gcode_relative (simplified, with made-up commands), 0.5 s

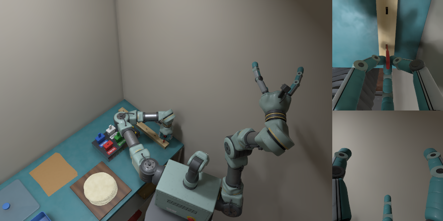R 230 -145 982, 96 21 18, 27 -86 -44, 142, tips 0 -82 147, 71 41 147, -71 41 147. L 424 261 99, 0 0 -100, 98 19 0, 3, tips 0 11 146, 8 -5 146, -7 -4 146. Base. Camera -511 -8 1533, 62 19 -76, 37 -93 7

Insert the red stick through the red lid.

T1 G91 G1 X0.1 Y-0.3 Z0.0
T2 G91 G1 X-20.9 Y32.6 Z76.8 A0.2 B0.4 C11.8 S0.0
T2 M100 (index) -0.4 0.9 -0.9
T2 M100 (middle) 1.0 0.4 -0.9
